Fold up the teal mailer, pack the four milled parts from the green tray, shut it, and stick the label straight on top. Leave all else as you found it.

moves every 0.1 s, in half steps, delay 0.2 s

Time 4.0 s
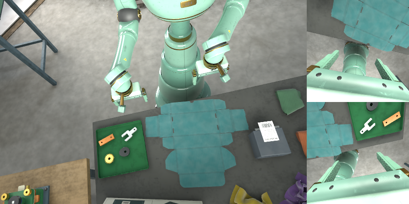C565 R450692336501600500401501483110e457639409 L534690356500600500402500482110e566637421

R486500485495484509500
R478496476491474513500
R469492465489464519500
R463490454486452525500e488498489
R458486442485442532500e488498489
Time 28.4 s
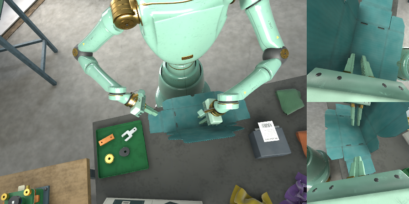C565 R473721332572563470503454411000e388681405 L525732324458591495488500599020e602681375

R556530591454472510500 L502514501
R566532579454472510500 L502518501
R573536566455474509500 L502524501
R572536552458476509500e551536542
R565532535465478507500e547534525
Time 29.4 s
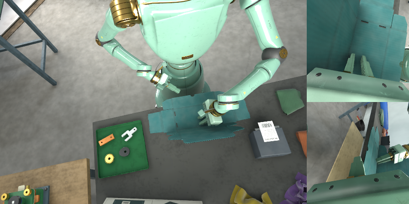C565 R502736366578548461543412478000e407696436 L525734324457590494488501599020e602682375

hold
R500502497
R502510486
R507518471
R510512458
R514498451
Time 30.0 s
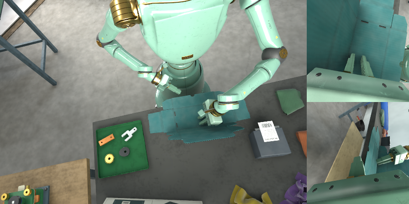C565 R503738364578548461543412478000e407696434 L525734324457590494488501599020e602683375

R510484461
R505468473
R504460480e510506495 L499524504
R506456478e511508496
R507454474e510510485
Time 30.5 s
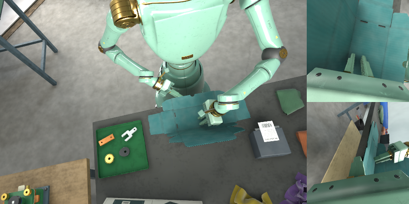C565 R505735356578549461543413478000e409700427 L525734324458590493487501599019e602682375

R508456470e508512475
R507462464e510512467
R508468457
R508478451
R506488450498500499500
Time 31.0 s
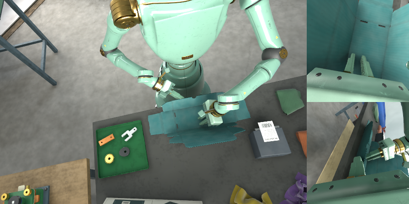C565 R506725349578549461544413478000e411703422 L525734324457590494487501599019e602682375

R505496454
R504500461
R502510467e511508481
R501512474e511508488 L500524506501500498500
R500508484e507504495
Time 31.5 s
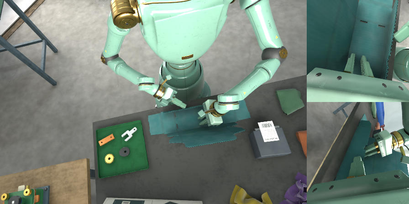C565 R508723338579548462543413478000e413705411 L525734324457590494487501599019e602682375

R498502493502502501500
R489492504510510504500
R478482516523518507500
R472480532535522509500
R470482543539524510500
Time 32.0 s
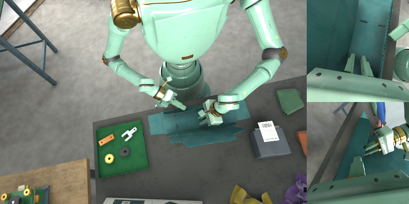C565 R507723337576552461543415471000e414706410 L525734324457590493487501599019e602683376

R471492549543526511500e505502518
R468504549546526511500e504502514
R457514540550528512500
R445520526556532515500
R442522515559534514500
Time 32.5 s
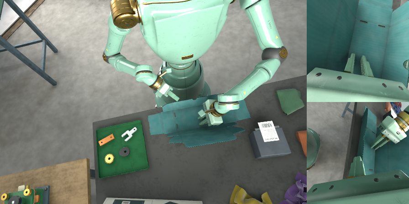C565 R498721350562572470538438431000e415706414 L525734324457590493487501599019e602683376

R440522508559532514500
R444520504555528513500e464472447
R452516500548526512500e470472455
R466510500535518509500e478478468
R477506499522510506500
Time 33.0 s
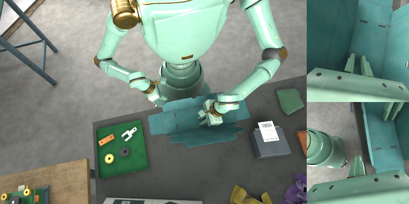C565 R483726353548588496517486403000e406700403 L525734324457590493487501599019e602683376

hold
hold
hold
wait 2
R499502502
hold
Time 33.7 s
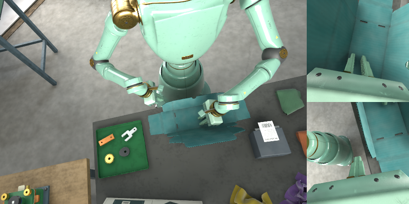C565 R479727353545589505511500401000e403697398 L525734324457590493487501599019e602683376

hold
hold
R508500454502500504500
R518500412501498508500e540508415
R527498415499498510500
R533496438498500509500
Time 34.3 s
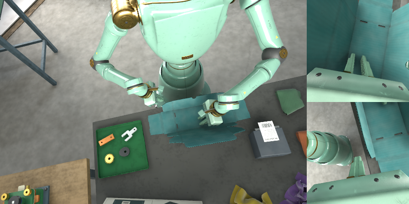C565 R480728349544590505511500401000e404697395 L525734324457590493487502599019e602683376

R539496452498500509500
R545498457498500509500
R545500470498500509500
R540502487498500509500e543506471
R536504507496500510500e536508483
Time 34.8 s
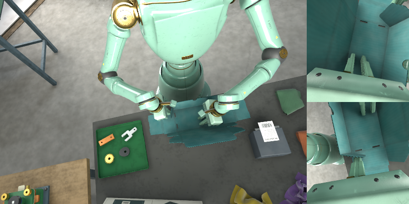C565 R489727332536593505512501401000e417697375 L525734324457590493487501599019e602683376

R531508519498500511500e528506490
R523512523499500513500
R516514524499500513500
R509514523498500511500
R503510521498500509500
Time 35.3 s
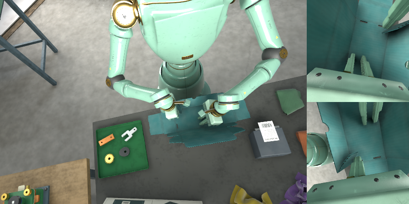C565 R499728334525597504512501401000e426698369 L525734324457590493487501599019e602683376

R499506513
hold
hold
R498498496
R494490479502500491500
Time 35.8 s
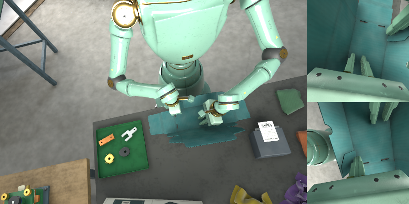C565 R500731339519598502512500401000e428699369 L525734324457590493487501599019e602683376

R487482463503500481500
R478484462503500481500
R471488469502500486500e477498514
R454496476502500486500e468500525
R442500476501500487500e457498531
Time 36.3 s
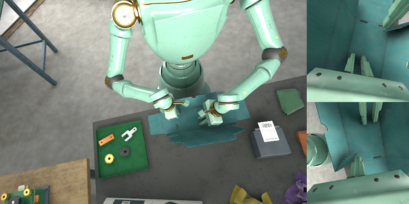C565 R497727332529596504512500401000e424698370 L525734324457590493487501599019e602683376

R440498459494500489500e466496524
R449494440487500491500
R461494429484500491500
R469496423482500490500
R483498419482500490500
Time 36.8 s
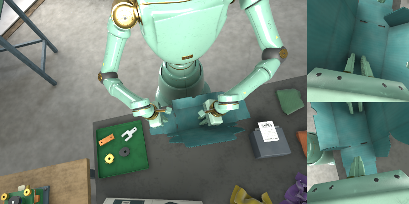C565 R483726322540592500512495401000e416697376 L525734324457590493487501599019e602683376

R497500418484500491500e536508481
R508504430488500495500e541506475
R519508448e539500470
R535510466
R543512487
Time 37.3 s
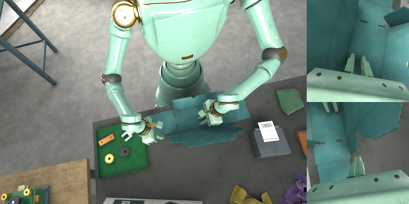C565 R479726302547587488512480403000e422697371 L525734324457590493487501599019e602683376

R529510531499502504500
R511504570499502507500
R507500578498502509500e475518544
R516500570499502510500e490514533
R528498559501502508500e499510520
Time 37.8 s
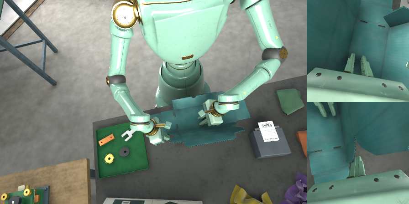C565 R486728305545588486512479403000e425699372 L525734324457590493487501599019e602683376

R536498553501500508500e508508509
R538500538501500508500e520508499
R538502520501502508500
R538506502499502510500
R536510486499502513500
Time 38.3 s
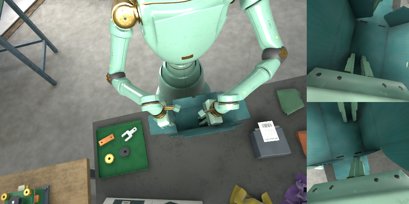C565 R493727320537592484512479403000e425703377 L525734324457590493487501599019e602683376

R528512480499502513500
R521512479499502513500
R513512479498502511500
R507512480498502509500
R503508487
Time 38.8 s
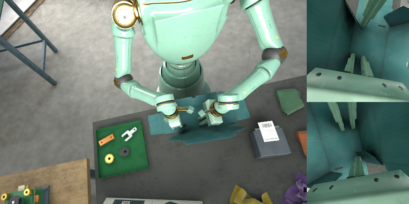C565 R502730317525595483512480403000e435702371 L525734324457590493487501599019e602683376

hold
R500500497500500500500
R497498500
R488490516502498491500
R478482531503496481500
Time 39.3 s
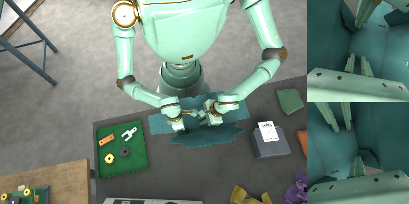C565 R503731315521596482512479403000e438702369 L525734324457590493487501599019e602683376

R471482530503496481500
R464488519502498486500e455504533
R451494510502498486500e453500536
R442498505503496487500e447494533
R460500500
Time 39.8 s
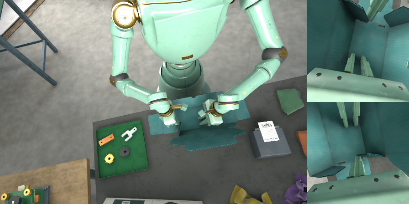C565 R496727321533593484512479403000e428703376 L525734324457590493487501599019e602683376

hold
R500500497500500500500
hold
R494500500502500501537
R470498503505502515500
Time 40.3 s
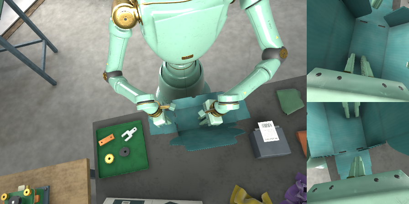C565 R488727321539591486512479403000e420702380 L525734324457590493487501599019e602683376

R447496507512504529540
R434498506515504534536
R431502503514502536540
R438506499514502533537e482466469
R446506495512502529500e490474475
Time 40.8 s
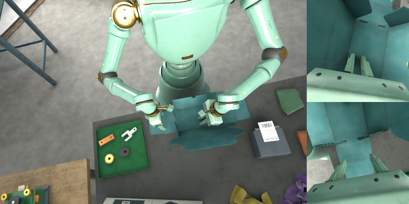C565 R478726323523597492513488401073e415696374 L525734324457590493487501599019e602683376

R461504496509502521500
R479504497505502512500
R489502498
R496500499
hold
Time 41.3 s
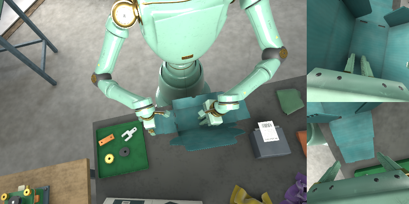C565 R466728322501600500512500401110e412689368 L525734324457590493487501599019e602682376

hold
R501514496500498500500
R504524493
R502524494500498500500
R501520498
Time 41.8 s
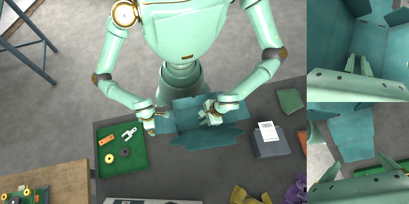C565 R466730322500600500513500401110e412689369 L525734324457590493487501599019e602682376

R500516500
R500514500
R500512500
R500510500
R500510500
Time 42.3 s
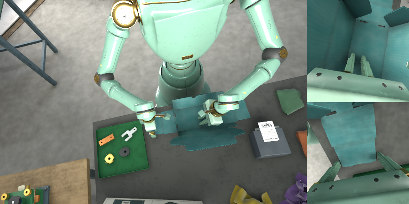C565 R466734321500600500513500401110e414692371 L525734324457590493487501599019e602682376

hold
R500508500503500503496
hold
R500508500503500500496
hold
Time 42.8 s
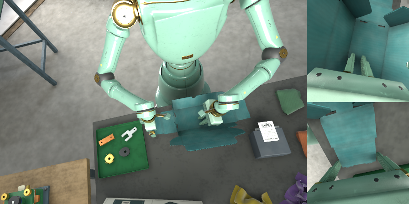C565 R466734321500600499513499401106e414693371 L525734324457590493487501599019e602682376

R500508500503500500496
hold
R500508500503500503505
hold
hold
R500498500
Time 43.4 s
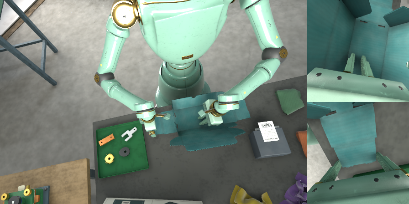C565 R466734321500600499513499401105e414693371 L525734324457590493487501599019e602682376

R500488500
R503474500503500503500
R506466500502500504500
R511460499502500504500e502480473
R516456500502500504500
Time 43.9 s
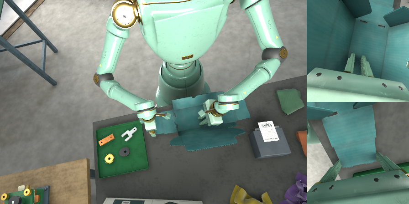C565 R466731321498600499513499401105e413691369 L525734324457590493487501599019e602682376

R524456500499500504500
R530456499499498504500 L499524504
R536456502499498504500e509454453
R541460501497500503500e515454452
R546468503497498503500e524460457
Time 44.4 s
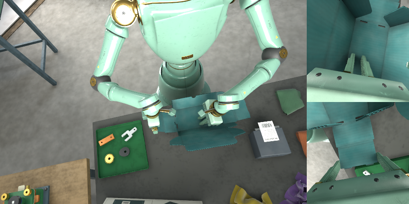C565 R470720322492600500513501401105e414682359 L525734324457590493487501599019e602682376

R546476503497498503500e529464461
R543482503499498502500
R541488501499498502500
R536494502500498503500
R524500500
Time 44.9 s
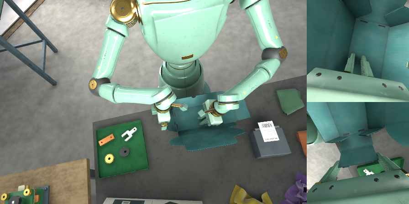C565 R481711324488599499512500401105e420670347 L525734324457590493487501599019e602682375

R498508496
R474516493501498496500
R460520491500498494500
R457522492500498494500
R461526493501498496500
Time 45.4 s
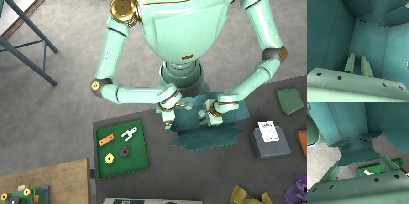C565 R483710324487599499512500401105e422669346 L525734324457590493487501599019e602683375

R467526492501500496510e477528533 L499520504
R480516496 L499496504
R494500498 L503466508501502498497
R500456500 L518432521500500500500
R509422502498500499496 L535418541500500503497
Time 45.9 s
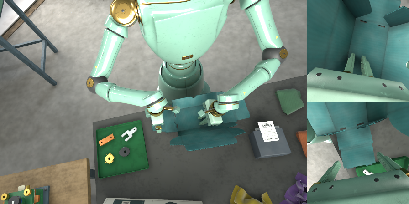C565 R474716322492600499513500401110e414676354 L525733324458590494487500599020e602682375

R546444508502500489500 L551426555
R585482513504500480500e545518481 L561442561502500501497
R603504513504500474500e560544492 L566460568
R604514514504500471500e562554501 L568474578502500501500
R602524517504500471496e560562513 L564490585
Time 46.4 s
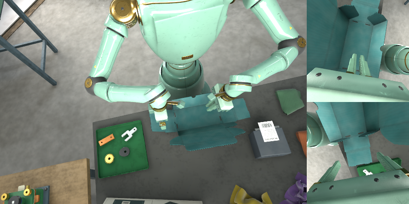C565 R483705324500600500513500401110e418670348 L535715335457590493487501599010e618673380

R597538516502500473500e561572527 L560506587502500501496
R589554514502502473496 L552528583
R576568513502502473500 L544550578502500501495
R560584510502500470496 L528574559
R543588508502500473500 L515584534502500501500
